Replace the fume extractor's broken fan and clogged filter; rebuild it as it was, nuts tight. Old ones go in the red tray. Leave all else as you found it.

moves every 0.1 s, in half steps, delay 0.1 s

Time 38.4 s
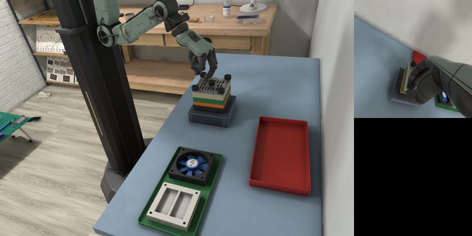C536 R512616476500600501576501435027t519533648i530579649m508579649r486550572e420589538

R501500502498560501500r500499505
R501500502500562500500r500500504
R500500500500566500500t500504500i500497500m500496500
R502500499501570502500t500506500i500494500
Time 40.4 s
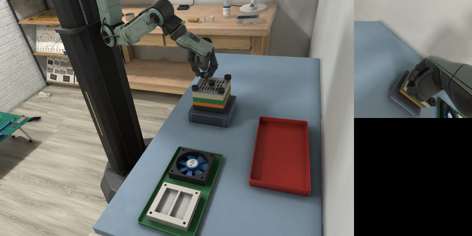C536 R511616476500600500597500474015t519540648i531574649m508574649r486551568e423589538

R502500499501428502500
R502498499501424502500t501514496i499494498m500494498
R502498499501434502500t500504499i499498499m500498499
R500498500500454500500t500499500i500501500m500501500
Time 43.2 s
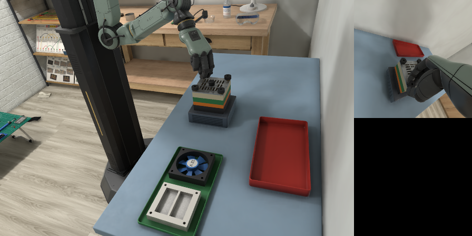C536 R512616476499600500543501410015t521539647i531575650m508573649r487548574e422589533

R500498500501438497500t501523492i497486496m500489496r500501497
R500498500499440498500r500501497
R500498500499442498500t500522492m500490496r500501497
R500498500500442500500t500520493i498488496m500492496
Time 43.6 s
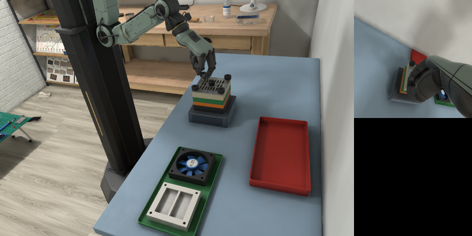C536 R512616476499600500579500439015t521539648i531574650m508573649r486549570e419589538

R500498500500442500500t499517495i498489497m500493497r500501498
R500500500502440499500t499516495i498490497r500502499
R500500500502436499500t499515496i499491497m500494498r500502499
R500500500500430500500t499513496i499492497m500495498
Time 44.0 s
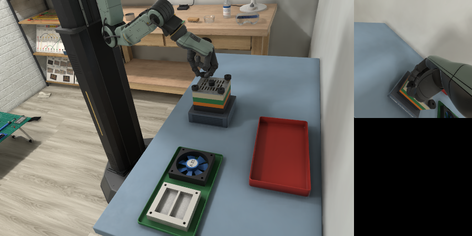C536 R512616476500600500598500481015t520539648i531574650m508573649r486551568e425589537

R500500500501424502500t500512497i499493498m500496498
R500500500501428502500t500505498i499497499m500498499
R500498500500442500500t501500500i499500500m500499500
R500498500500480500500t501500500i500501500m500501500
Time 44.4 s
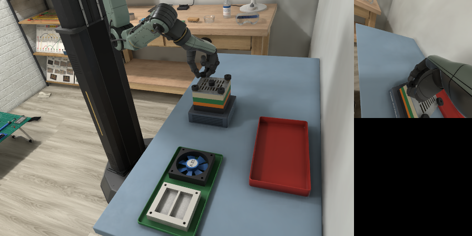C536 R512616476500600499594500534017t519538648i531574650m508573649r486552567e435590526

R500500500501522502500t500499500i500501500
R499500503501554502500i500501500m500501500
R499500503500572500500t500499500i500502500m500502500
R498500501500576500500t500496500i500505500m500505500r500499502
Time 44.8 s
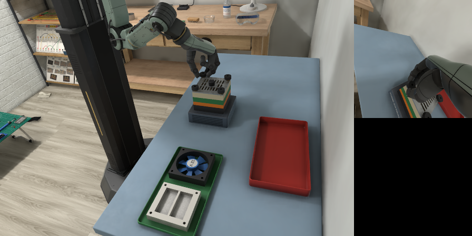C536 R512616476499600500599500513021t519536648i531576650m508576650r486552567e433590528

R498500501499572498500m500505500r500497507
R500500500497568499500m500504500r500497508
R500498500497562499500m500501500r500498508
R500498500497560499500
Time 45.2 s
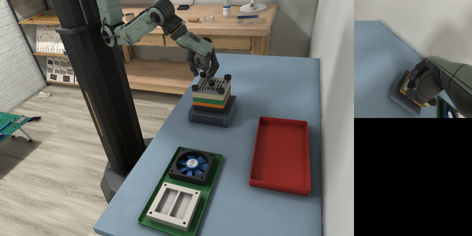C536 R511616476499600500592501461030t519532648i531580650m508581650r487549575e424589537

R501500502499558498500r500500503
R503500501499558498500r500500502
R500500500498560501500
R500500500498560501500
